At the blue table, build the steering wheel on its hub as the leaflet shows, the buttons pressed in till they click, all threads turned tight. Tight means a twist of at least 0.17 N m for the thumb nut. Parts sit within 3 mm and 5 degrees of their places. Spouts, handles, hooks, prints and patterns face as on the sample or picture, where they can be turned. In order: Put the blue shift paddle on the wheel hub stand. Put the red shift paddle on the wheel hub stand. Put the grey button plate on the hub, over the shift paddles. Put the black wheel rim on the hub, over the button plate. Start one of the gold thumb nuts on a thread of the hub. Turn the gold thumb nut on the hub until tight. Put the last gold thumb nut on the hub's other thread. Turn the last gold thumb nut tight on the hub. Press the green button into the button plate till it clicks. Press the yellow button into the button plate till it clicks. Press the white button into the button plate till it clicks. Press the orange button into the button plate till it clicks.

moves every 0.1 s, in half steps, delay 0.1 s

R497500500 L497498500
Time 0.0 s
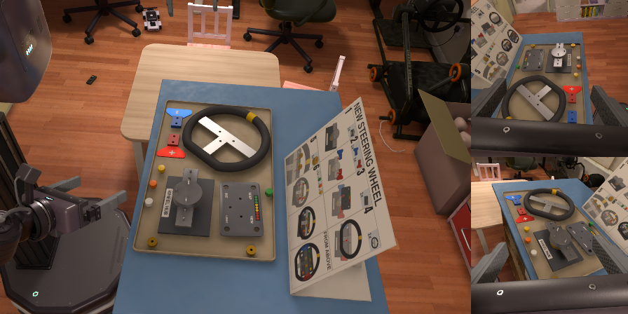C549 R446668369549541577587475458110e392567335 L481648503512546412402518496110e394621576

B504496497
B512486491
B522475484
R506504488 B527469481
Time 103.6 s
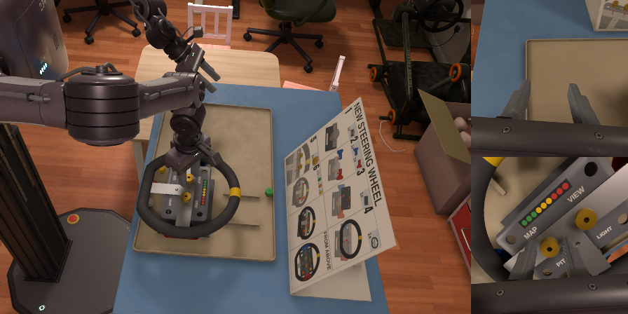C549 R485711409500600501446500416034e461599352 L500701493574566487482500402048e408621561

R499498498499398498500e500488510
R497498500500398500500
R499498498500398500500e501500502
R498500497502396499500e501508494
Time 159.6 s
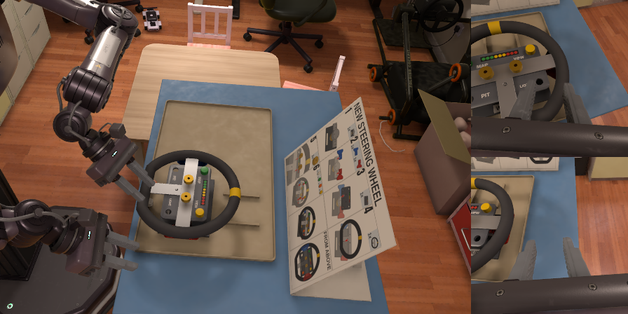C549 R463695346576565508510500400035e354622301 L463694386568568472462500407035e435650482

hold
hold
hold
hold
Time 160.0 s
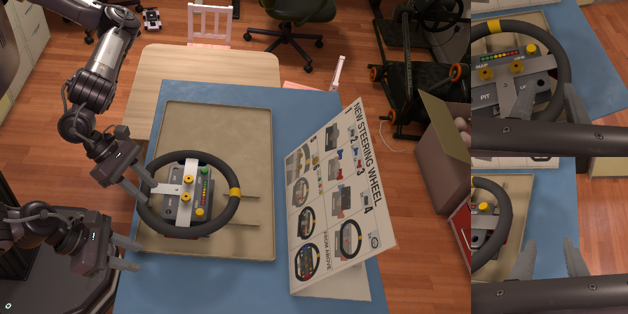C549 R466696346575566508510500401035e353622301 L466696386568568472462500407035e434650482

hold
hold
hold
hold
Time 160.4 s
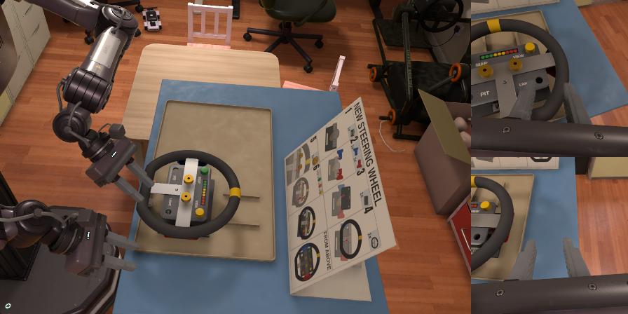C549 R464695346576565508510500400035e351622301 L464695386568568472462500408035e434650482

hold
R493500515 L496498515
R486502532 L495498531
R480506558500502500500 L499500557
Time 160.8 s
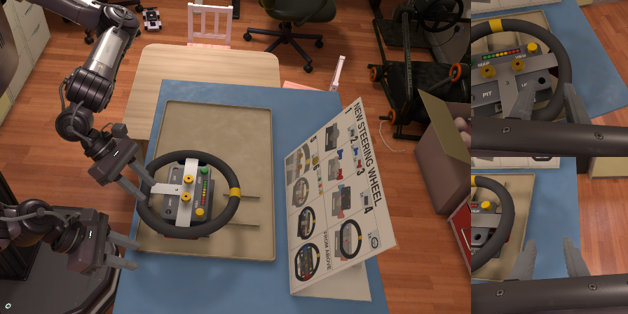C549 R464696347575565508510500401035e352622301 L464695387568568472462500407035e434650483

R477510581 L502502582500498500500
R474514597500504500500 L505504600500496500500
R471516604499506498500 L504506608500494500500
R468518607499508498500e611524514 L503504611499492498500
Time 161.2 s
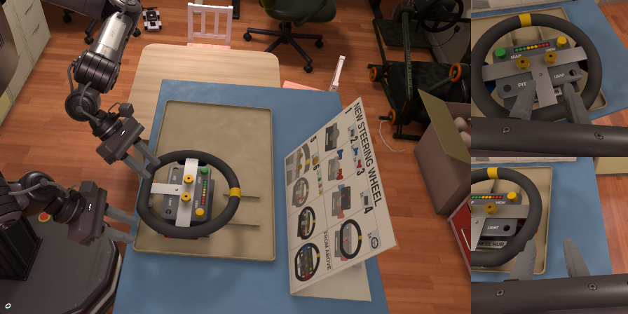C549 R459698366576565506508500400035e363621301 L465696406568568473464500407035e433650499

R467518605499508498500 L504504608499492498500
R469518598502508499500 L503504601502492499500
R472518591502506499500 L503504596502492499500
R472524584500506500500 L503504596500492500500
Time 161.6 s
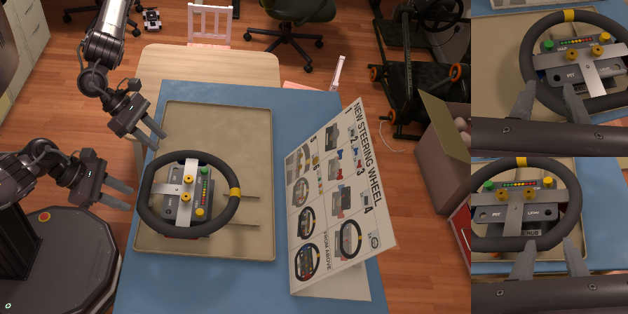C549 R453703388576565502502500400035e389629306 L466697429571567478470500405035e428645521

R474528577499506498500 L504504605499492498500
R483536559499506498500 L503504611499492498500
R496544532 L503504611499492498500
R511550509500502500500 L502504606499492498500
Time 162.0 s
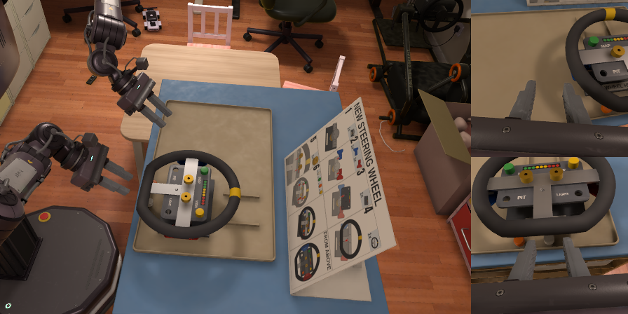C549 R450710402576565498497499400035e418631327 L468699453572567482475500403035e416634542

R529552499 L502502606500492497500
R534546496 L502504606502494499500
R524528495502500499500 L505504607500494500500
R513512498 L505504600499496498500
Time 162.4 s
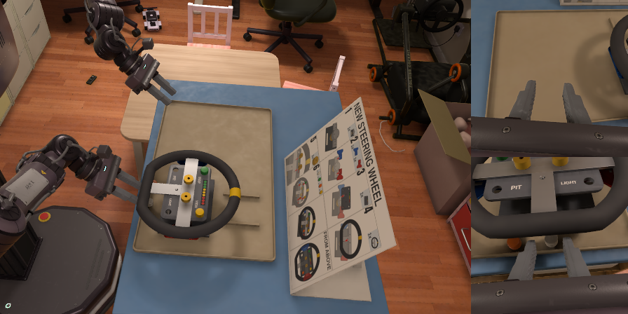C549 R456721402576565497496499400035e416641328 L469700476574566486481500402035e395627557

R503504500500500500500 L503504586
L501502563502498499500
L500500537
L499500516
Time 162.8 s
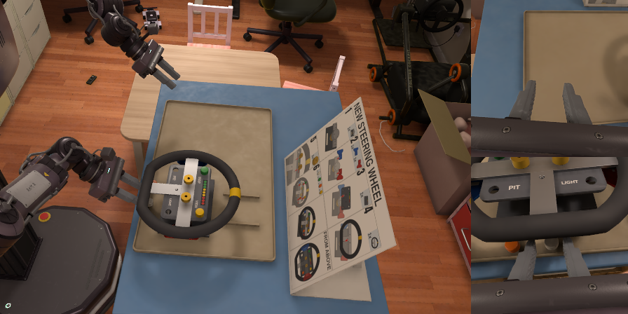C549 R457722402576564497496499400035e414642328 L470700493574566487483500402035e378623562

hold
L499500498
hold
hold
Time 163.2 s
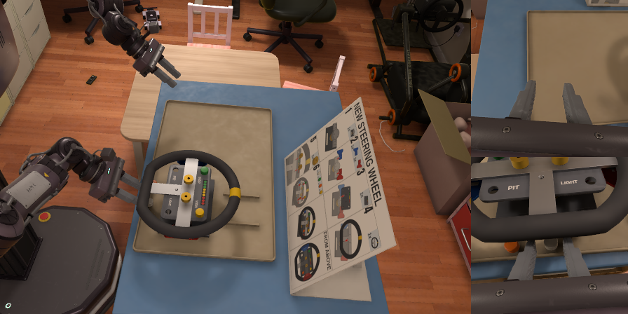C549 R457722402576564497496500400035e414642328 L470701495574566487483500402035e377623563

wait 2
R498500497 L498498497
hold
L498498497
R496498498
hold
R499500498
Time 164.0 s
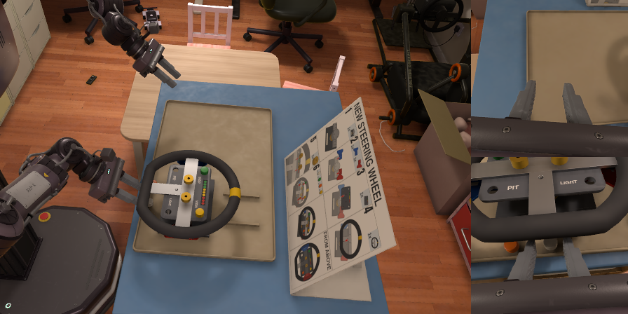C549 R457722402576564497496500400035e414642327 L470701494574566487483500402035e377623562

R503506498
R509510496e483520493
R515514497
R515516497
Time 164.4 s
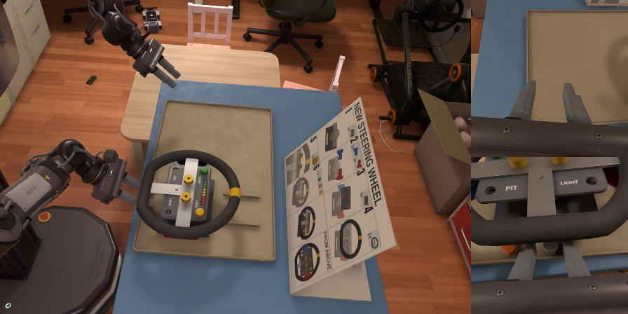C549 R459723402576565497496500400035e413644327 L470701494574566487483500402035e377623562

R513514498
R508508497
R503502498
hold
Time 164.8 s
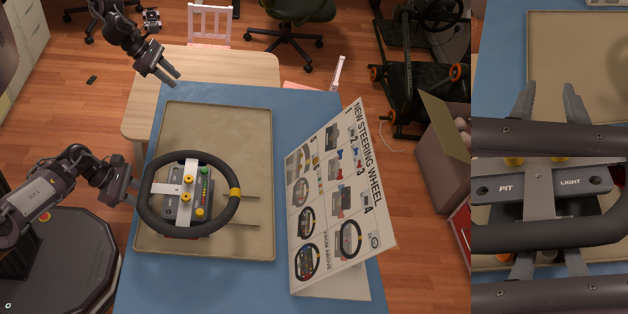C549 R462726401576564497496500400035e411647327 L470701494574566487483500402035e377622562

hold
R496500498502500499466
hold
hold
hold
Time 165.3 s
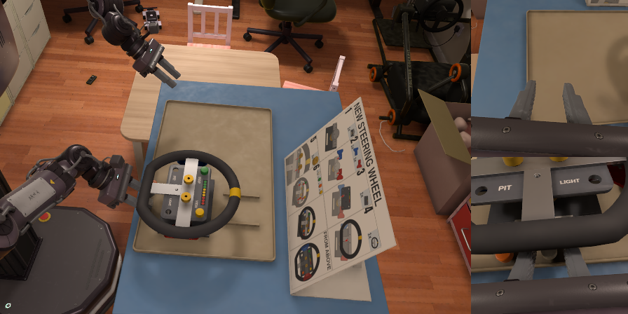C549 R462726401577564497496500400035e411647327 L470701494574566487483500402035e377622562

hold
hold
hold
hold
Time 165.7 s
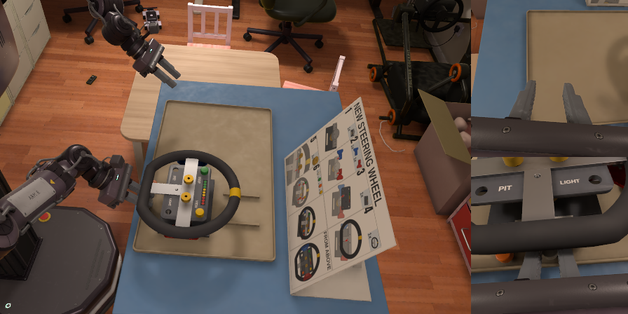C549 R462726401577564497496500400019e411647327 L470701494574566487483500402035e377622562

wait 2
R497494500
R497488500
R490486500
R480482500
R464468501
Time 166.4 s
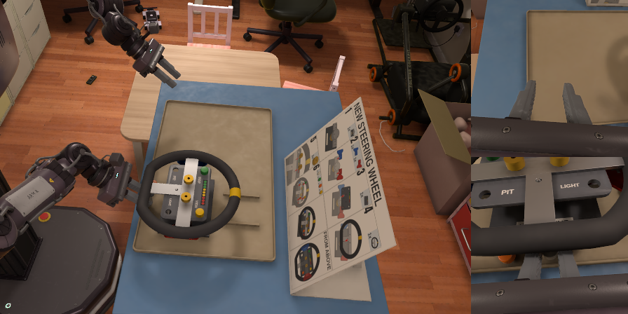C549 R461724402577564497496500400019e411646326 L470701494574566487483500402035e377622562

R450454502
R441442500500500500500
R444436501
R465440503
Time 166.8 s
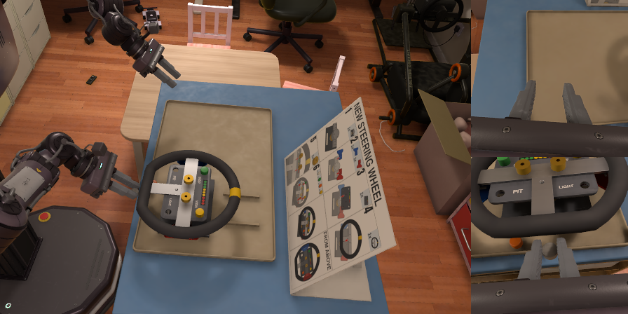C549 R452715402577564498497501400019e418636329 L470701494574566487483500402035e377622562

R492452506
R523466518500500500500
R547478528
R561488530
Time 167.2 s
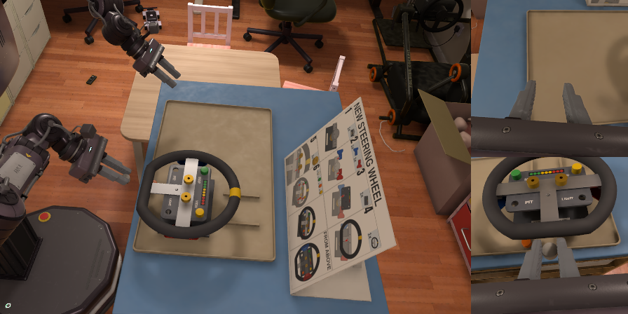C549 R450704405576565498497500400019e416635326 L470701495574566487483500402035e377622562

R569492534
R573496536
R575502540e467596553
R572508539
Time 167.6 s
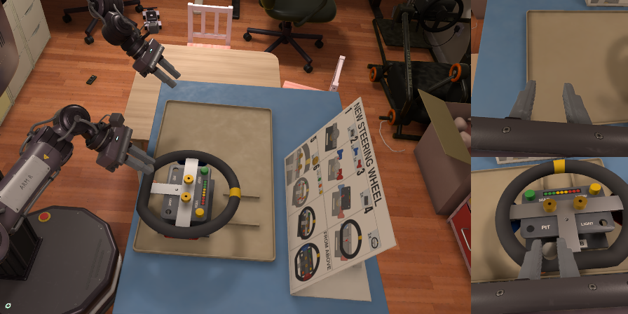C549 R465702412576565497496500400019e404658328 L470701494574566487483500402035e377622562

R555514529
R536516519
R514516510
R502514503
